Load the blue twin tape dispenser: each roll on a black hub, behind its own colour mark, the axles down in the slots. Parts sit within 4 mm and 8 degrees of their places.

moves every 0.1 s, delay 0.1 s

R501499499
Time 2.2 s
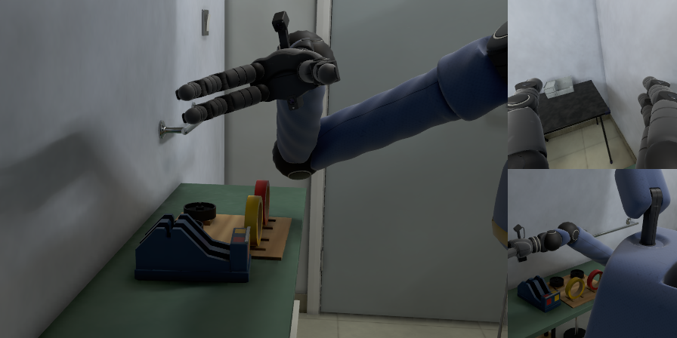C513 R502518444468507406409525533152t500408677i515590678m485590678e527572616

B497499495
B490498484
B481496469
B473493454
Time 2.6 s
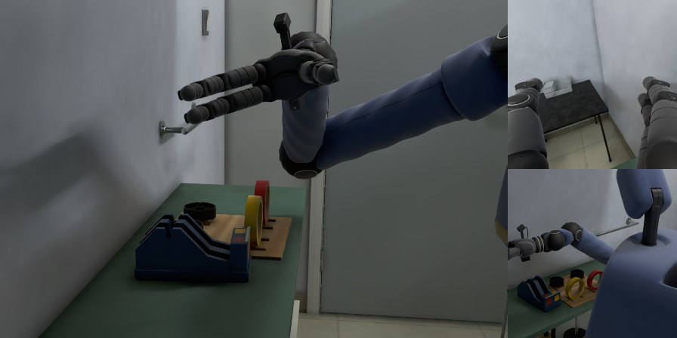C513 R503519452463507407411525538152t500408677i515590678m485590678e538572623

B466492442
B461492433
B458491429
B458491429
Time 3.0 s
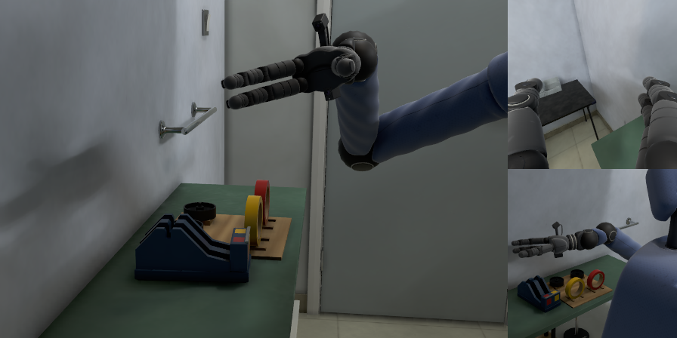C513 R517518485446507416419525554152t500408677i515590678m485590678e582572646

B460492434
B466493443
B473493455
B482495469
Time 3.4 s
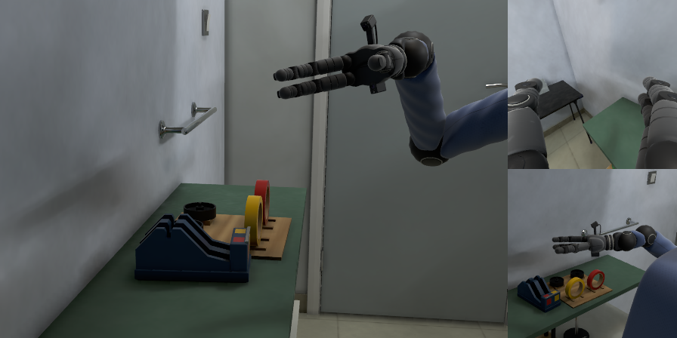C513 R535518514432507427430525567152t500408677i515590678m485590678e625572659

B491498485
hold
hold
hold
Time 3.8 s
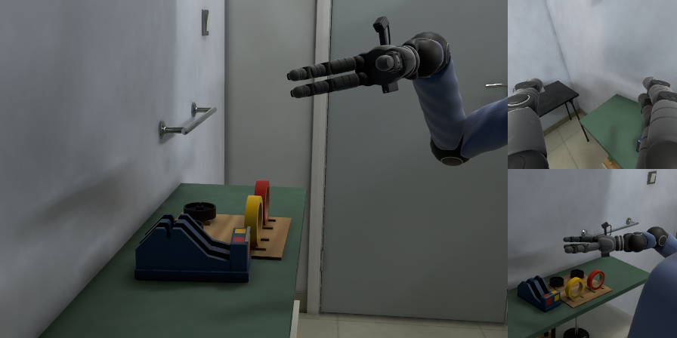C513 R536519516431507428431525568152t500408677i515590678m485590678e632572660

hold
hold
hold
hold
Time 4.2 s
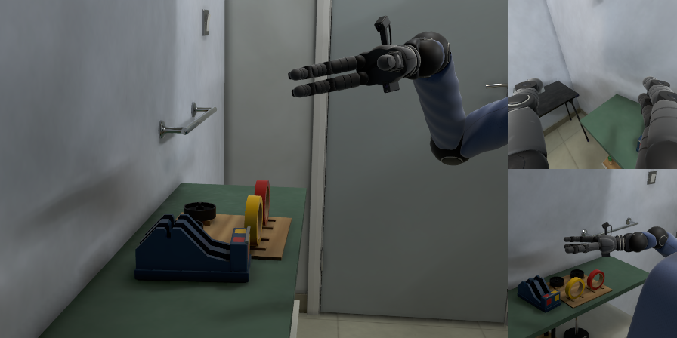C513 R537519516431507428431525568152t500408677i515590678m485590678e632572661

R500502501496502496500t500507500i500493500m500493500
R499506505492504490500t500512500i500488500m500488500
R498513512485506482500t500511500i500489500m500489500
R496518517478509474500t500509499i500490499m500490499
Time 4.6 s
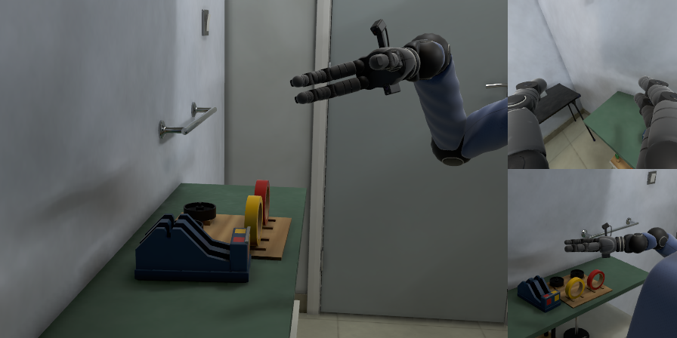C513 R536523520428510432443549566136t500420677i515578679m485578679e635572662

R494522520474511469500t500507499i500491499m500491499
R494523521472512467500t500506500i500496500m500496500
R493524522472512467500t500500501
R493523522471513467500t500502502i500495501m500495501
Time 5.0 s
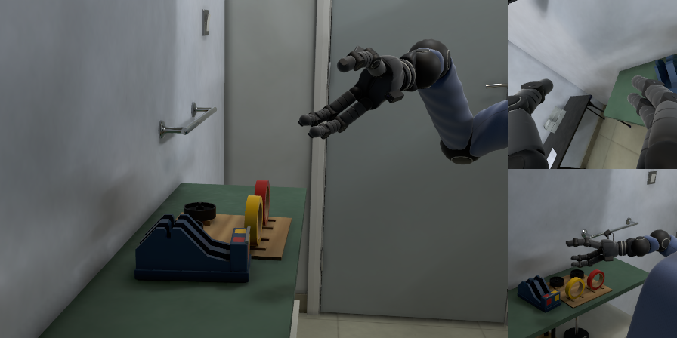C513 R533532528424518438482586547124t500425677i515573678m485573678e641571665

R493524522470514467500t500502500i500498500m500498500
R494525523469516467500t500501500i500499500m500499500e516490511
R494525523469518469500t500509500i500494500m500494500
R493524524468520470500t500500499i500499500m500499500
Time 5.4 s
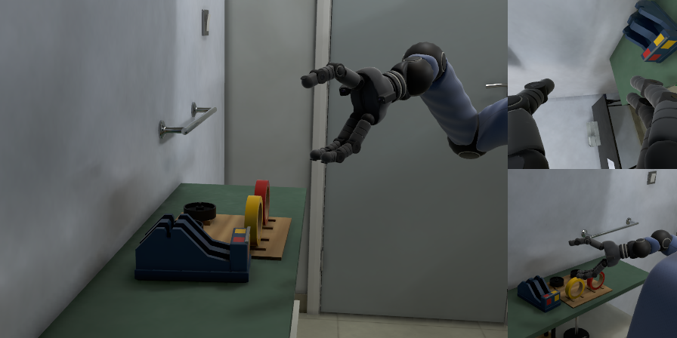C513 R530543539421528445533594501119t500428678i515569678m485569678e647568669

R493524522469521471500t500506500i500495500m500495500
R493523522470521472500t500497499i500504500m500504500
R493523522469522473500
R493524523468523473500
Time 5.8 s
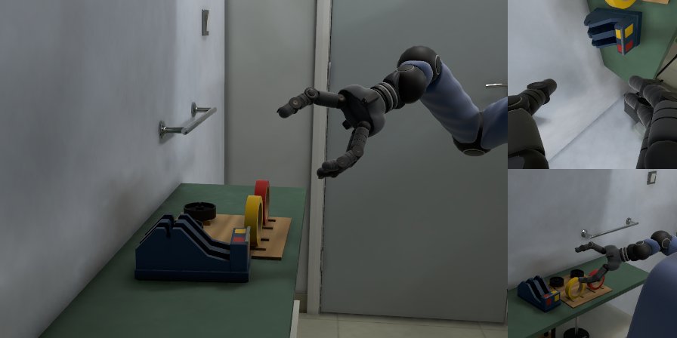C513 R526554550420538454559562448117t500429677i515569679m485569679e650567670

R494525523468525475500
R493525523468527477500
R493525523467528478500
R493525523467529479500
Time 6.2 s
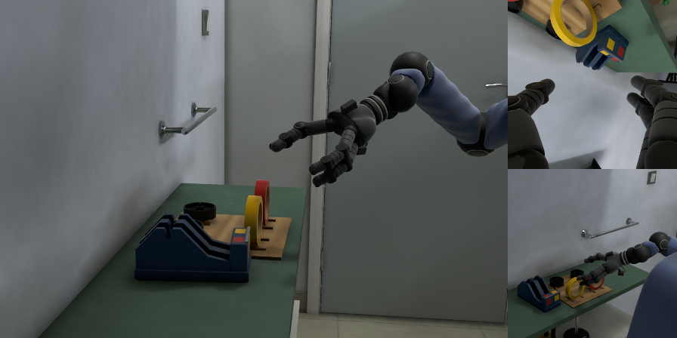C513 R523566560419547464543506410120t500428677i515571679m485571679e652568671

R493524522469529480500e500498501
R492523520471527481500
R490521516476523484500
R489520511482517487500
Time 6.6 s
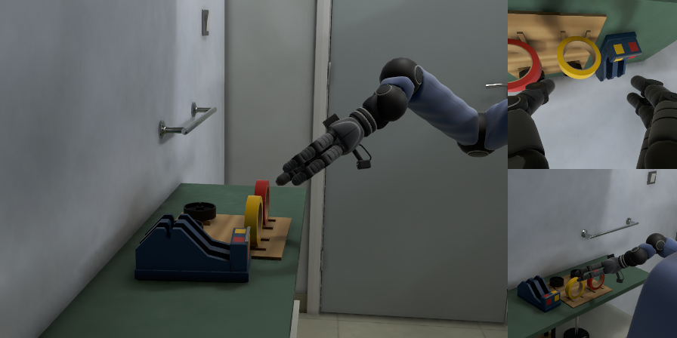C513 R519577570421556473502459409120t500428677i515571679m485571679e651568670

R490514504489510492500
R492508500495505496500
R496503498
hold
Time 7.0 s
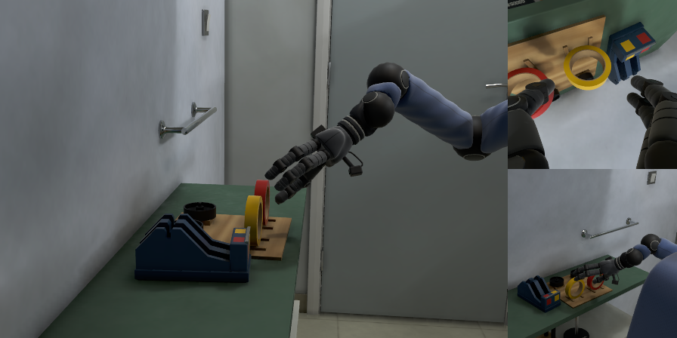C513 R515582571423559475489450414120t500428677i515571679m485571679e648570668

hold
hold
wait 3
R501497498
hold
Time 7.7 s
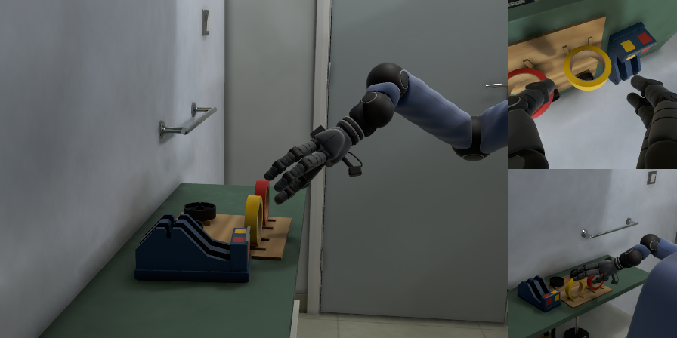C513 R516581571423559475489450414120t500428677i515571679m485571679e648570668

hold
R501498499
hold
R500500498
R496506497
R491514495
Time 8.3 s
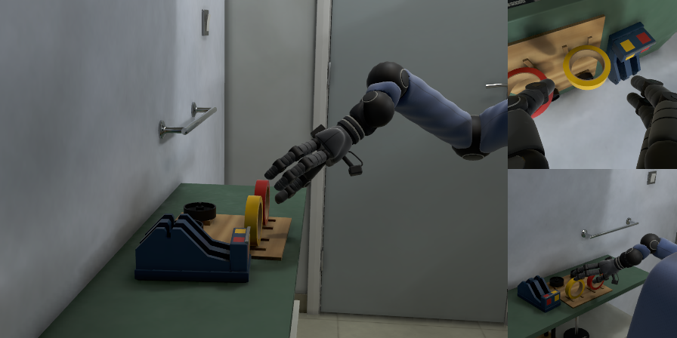C513 R515582571423559475489450414120t500428677i515571679m485571679e647571668

R486523493500501500500
R482527491t500503500
R481525491t500506500i500498500m500498500
R483519492t500508500i500495500m500495500
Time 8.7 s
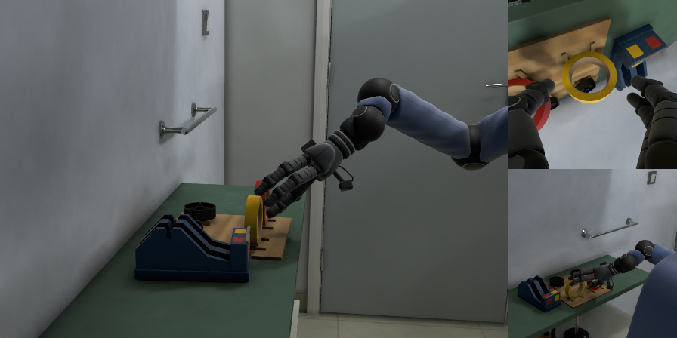C513 R507593568424560475489450414117t500431677i515570679m485570679e645579662

R488511495t500511500i500489500m500489500
R493504496t500508500i500489500m500489500
R497501498t500494500i500489500m500489500
Rt500494501i500500499m500500499
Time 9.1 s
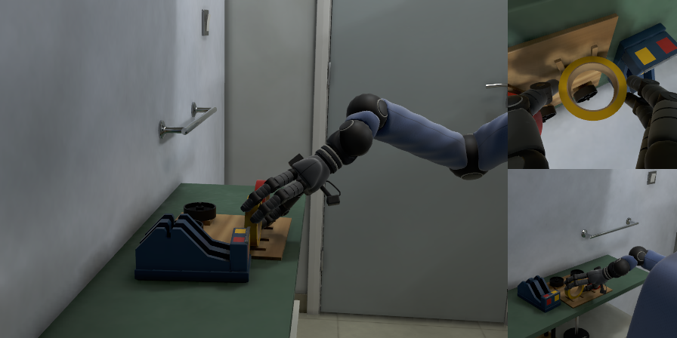C513 R504596566423559475489450414100t500439677i515561678m485561678e643582660

Rt500505501i500497500m500497500
Rt500517500i500491500m500491500
Rt500525498i500482499m500482499
Rt500520498
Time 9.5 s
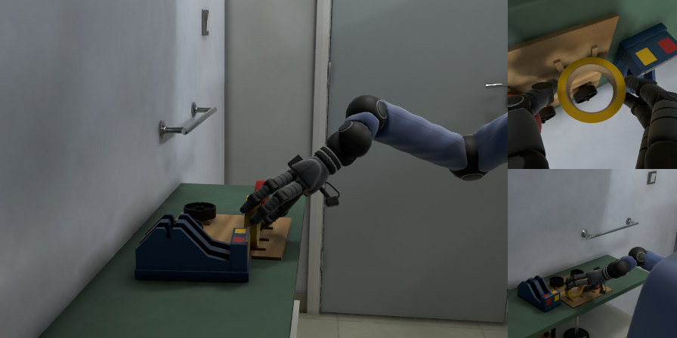C513 R503597566423559476489450414097t500439677i515558678m485559678e643582660

Rt500521499i500481499m500481499
Rt500521499
R501496499
R500492499501500500500t500522499i500483499
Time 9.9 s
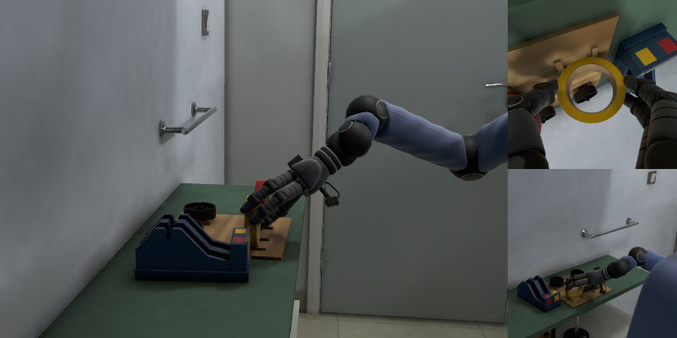C513 R504596566423559476489450414096t500438677i515557678m485557678e643582660

R499487498504498501500
R495482495511493502500
R491478493519487503500
R486477490528480505500
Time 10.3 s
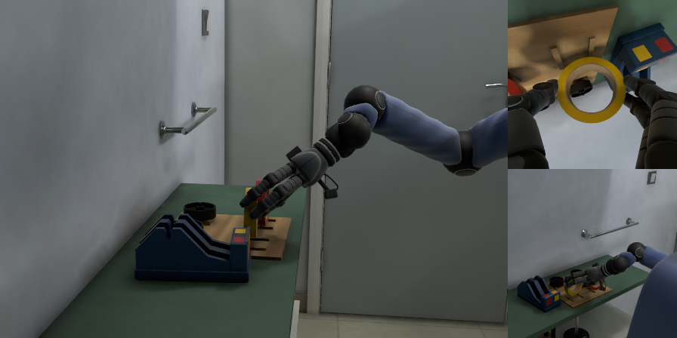C513 R501589565424561477503468405096t500438677i515557678m485557678e636576660

R484478488535475506500
R483479486538473507500
R482480487539473507500
R482484489539472506500
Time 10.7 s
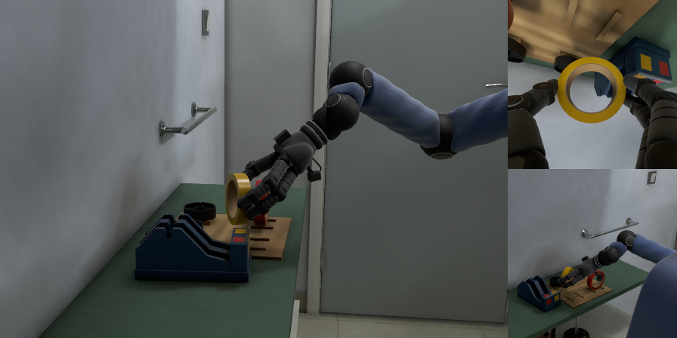C513 R494582560425564482537518409096t500438677i515557678m485557678e619564658

R482488492539471505500
R483495497538471505500
R484500500538471504500
R484503503539470504500
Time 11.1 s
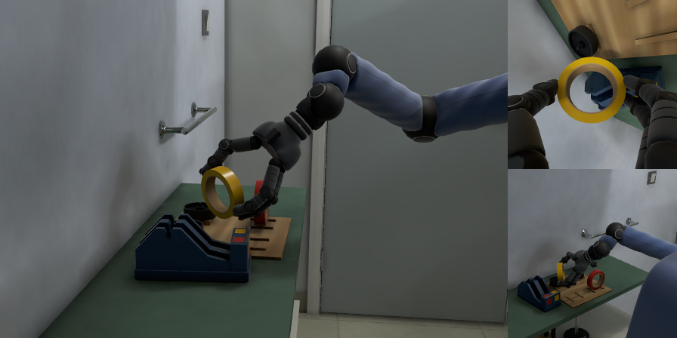C513 R486580559427567487565562456096t500438677i515557678m485557678e609554655

R484505504539469503500
R484506504539469502500
R484505505538469502500
R485505507537469501500
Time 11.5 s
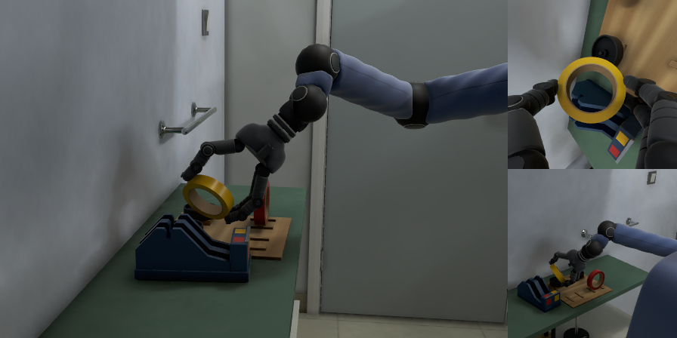C513 R478584562429570494564568537096t500438677i515557678m485557678e602545653

R486506509537468500500
R485505510536468499500
R485505511536468499500
R486506511535469499500
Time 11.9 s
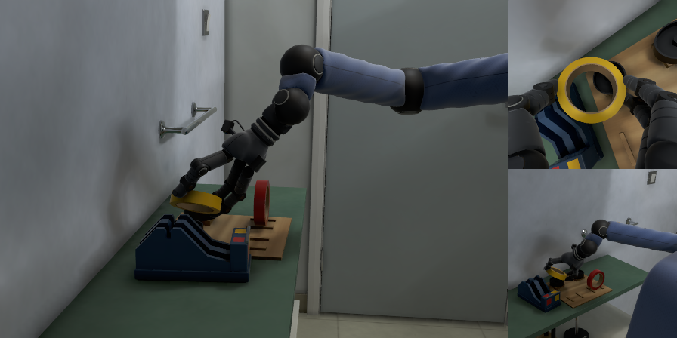C513 R471587567432573499533532589096t500438677i515557678m485557678e598535652

R488507510532472499500
R490509507525478499500
R494510504517485499500
R498509502508493500500
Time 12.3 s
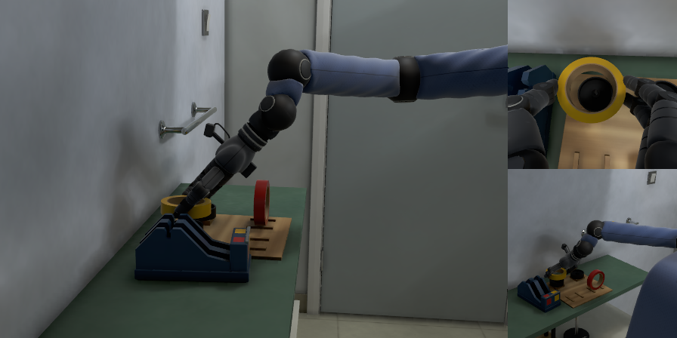C513 R467592570432573503505501600096t500438677i515557678m485557678e595530651

R500504500
R501501499500500500500
R501499498500500500500
hold
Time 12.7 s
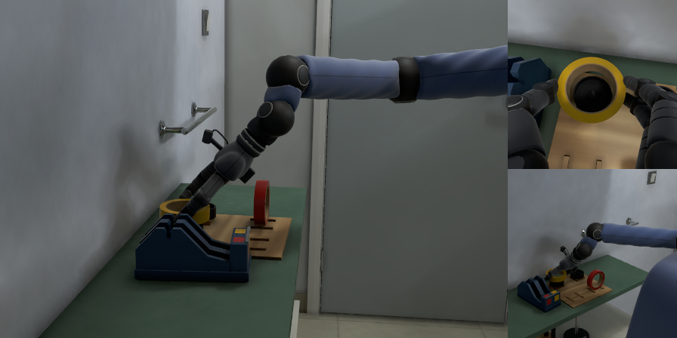C513 R467593570432573503504500600096t500438677i515557678m485557678e595531651

R501499499
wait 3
R501498499
hold
hold
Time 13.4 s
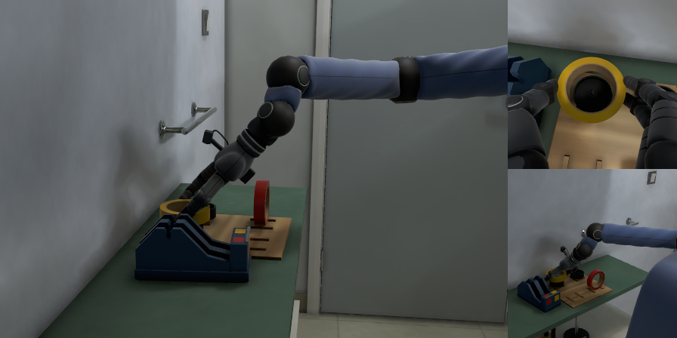C513 R467593571432573503504500600096t500438677i515557678m485557678e596531651

R501499499
R501500500
R501502500499500499500
R501504501
R501504501498500499500
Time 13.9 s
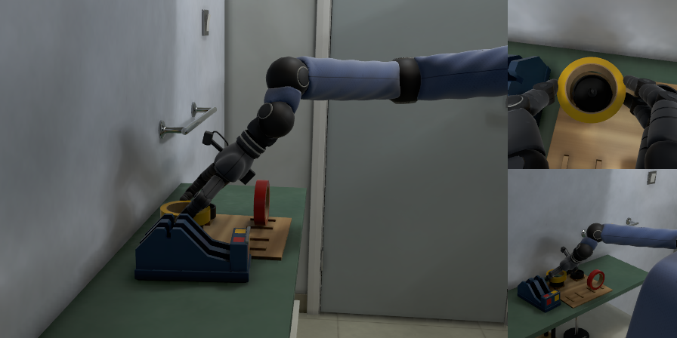C513 R467595571433574502505501600096t500438677i515557678m485557678e596531652

R501504501498500498500
R501503501
R501504499
R501504499
